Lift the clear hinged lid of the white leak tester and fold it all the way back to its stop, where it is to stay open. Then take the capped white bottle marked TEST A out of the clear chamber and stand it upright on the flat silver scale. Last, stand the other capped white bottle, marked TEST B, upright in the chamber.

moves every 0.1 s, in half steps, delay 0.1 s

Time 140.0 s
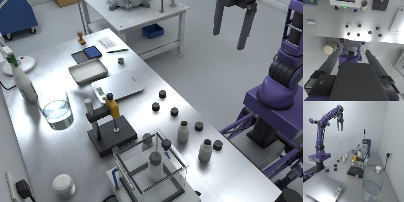C545 R551590398499600500447500585080e616570437

hold
R497504497498502501500
R493508492494508502500
R485518484488516502500
R477532474482526503500
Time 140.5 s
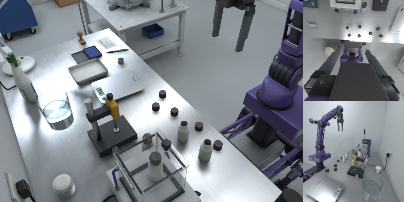C545 R550591397498600497450502587080e617570438

R470542466476534505500
R464546460473538508500
R461548459471542507500
R458548458471542507500
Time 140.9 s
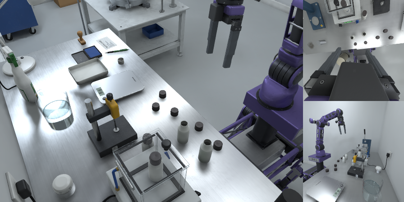C545 R543600389492598480474517595080e620569440

R459548460471542507500
R459546460471542507500
R457548461471542509500
R457548461471542509500
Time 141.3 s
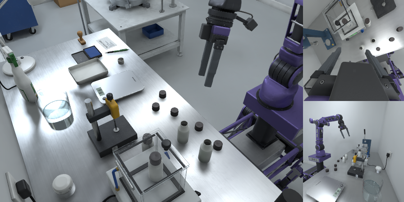C545 R533611380478591464503538592080e624568443

R460546462471542507500
R460546462471542507500
R458546462471542509500
R459546464471540509500
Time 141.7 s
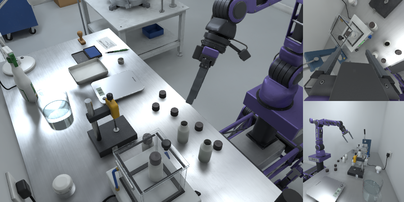C545 R525620373463581455526555579080e626568444

R457546465471540509500
R457548465471542507500
R460544468472540506500
R463540471475536507500
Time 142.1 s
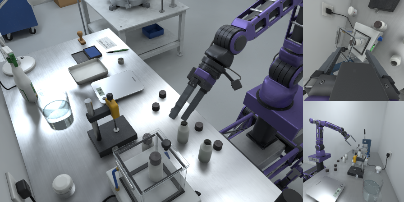C545 R515631364442567454545574550080e623568441

R474528478481526505500
R485518484486518503500
R491508493493510503500
hold
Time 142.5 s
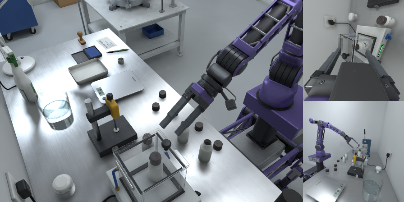C545 R510637360432559457550581532080e620569436

hold
hold
R497500497
R478500487
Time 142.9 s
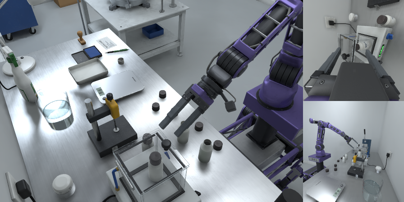C545 R509637360431559457550581531080e620569435

R457500478
R457502478
R473498485
R486494490
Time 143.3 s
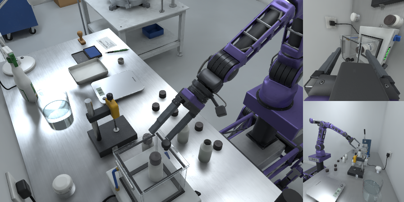C545 R502637356431559457550581531080e614571431

R492492495
R497486497
R497482499
R497474499
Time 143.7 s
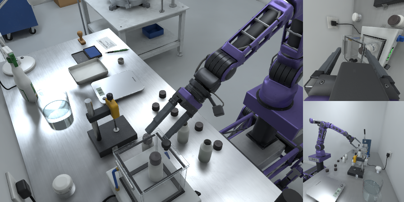C545 R500635354431559457550581531080e612572430

R492464497
R481450488497500503500
R467442480496500506500
R456442474495500508500
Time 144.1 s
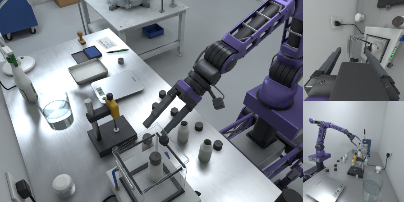C545 R499626353431559457550581531080e612572430

R450450470493500511500
R447458467492500514500
R445468467490500514500
R447478469489500515500
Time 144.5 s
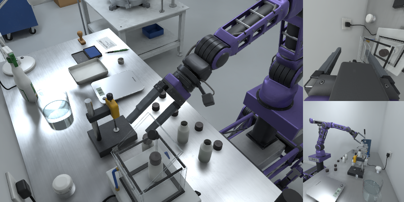C545 R488616347427551454543586528080e607574426

R451484472489500517500
R456490474490500514500
R461496476492500512500
R464498479495500508500
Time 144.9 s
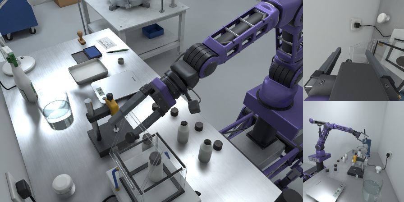C545 R479613341423540451534591521080e600578422

R469498482
R473500485500502500500
R475502484502500495496
R475506484508500488500
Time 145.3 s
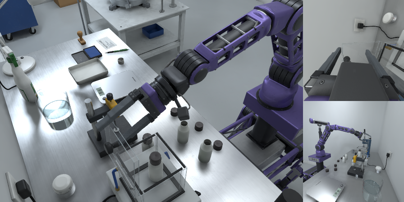C545 R472612337422539451533592520080e595582418

R475506486512500481500
R481506488513500478500
R482506492512500481500
R486504490510500486500
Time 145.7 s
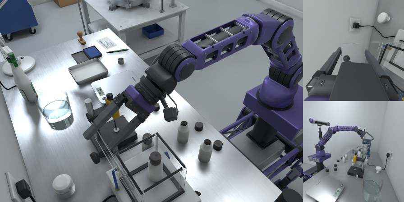C545 R468614334428552454544586527076e585591413

R489504493507500491500
R492504497504500494500
R492502497502500495500
R492502497
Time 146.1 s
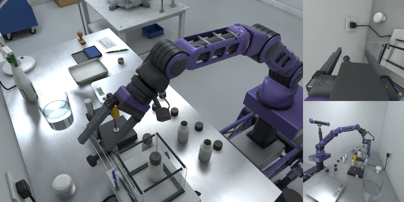C545 R466614333433561458552579533076e578600408

hold
hold
R503492503499500503504
R517480511499498503500
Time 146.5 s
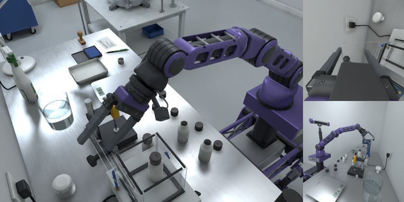C545 R466614333434562458553578533077e576603407

R543460524503494503500
R562452534510488505500
R563476532519478506500e549438550
R552506525528468506500
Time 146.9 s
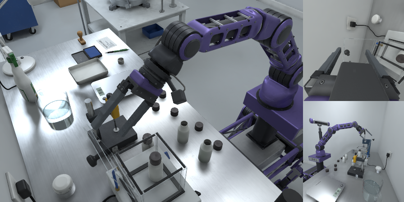C545 R476607338435563457548578540080e585591413

R541528517531464508500
R537532512531462509500
R532536511533462509500
R530538512533462509465
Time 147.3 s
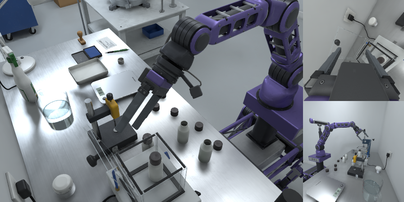C545 R485612342442569456528567568080e590583421

R532536511531462509500
R533536513531464509500
R533538513533464507500
R531536514533462507500
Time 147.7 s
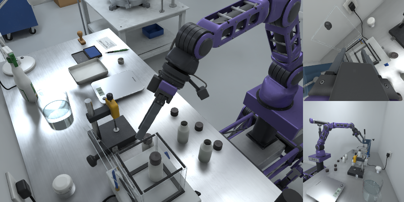C545 R492621345449576459502549587045e592581425

R529536515533462509500
R531536514531462509500
R533536513531464509500
R531536514531464509500
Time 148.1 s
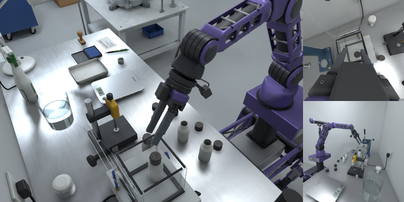C545 R498629348455582464473525593045e594580427

R528534513531466508500
R524530512526470507500
R518522508519478504500
R510512505511488502500
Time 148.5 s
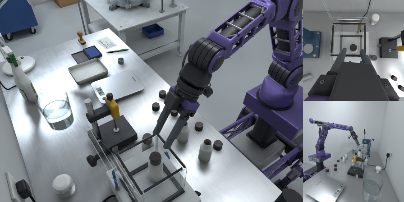C545 R504636351457586472450504587045e596579427

R503506503
R503502501503498501500
hold
hold
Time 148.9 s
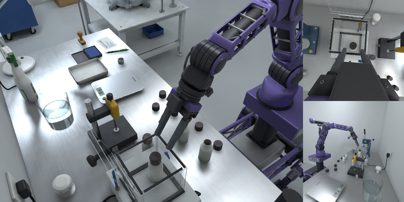C545 R505637351458587474447500584045e596578427

R495508498
R489522493
R481542488
R477554483
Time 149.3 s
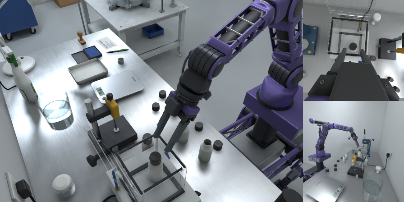C545 R503640350458587474447500585045e595579427

R477552483
R482542486
R486530490
R489520493
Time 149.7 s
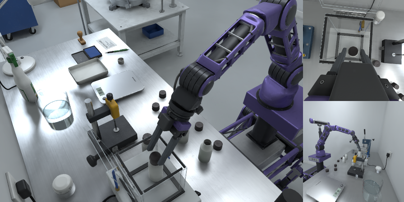C545 R499651347458587474447500585045e590583423

R495512498
hold
hold
R500498500500500500485
hold
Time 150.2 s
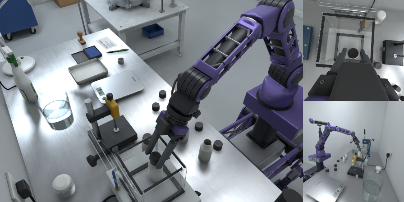C545 R498653346458587474447500585045e588585422

R500500500
hold
R500500500500500500494
hold
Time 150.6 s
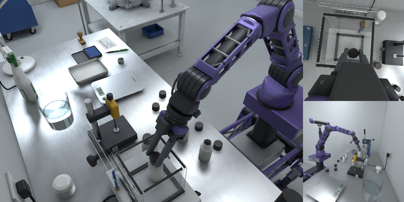C545 R498653346458587474447500585034e588585422

hold
R502486499
R502466499
R503432497
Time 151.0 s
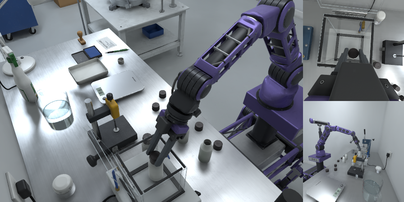C545 R498651346458587474447500585033e588584422

R505406496
R507384495
R504374494
R501374497
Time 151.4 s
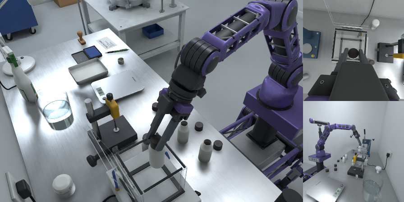C545 R499629346458587474447500585033e590583422

R498382507500502500500
R486414548498508501500
R471452592498516501500
R461480622500520500500
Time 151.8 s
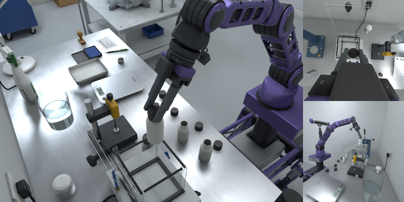C545 R497607352457587475450500587033e587586419

R460502624502520499500
R460510624500520500500
R461512628500520500500
R460518626500520500500e507486551
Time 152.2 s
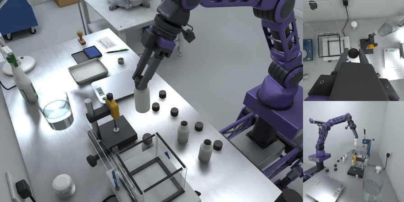C545 R489607380453586481464501593033e590581431

R459526623500520500500
R461532622502520499500
R463540621502518499500
R464548619500518500500
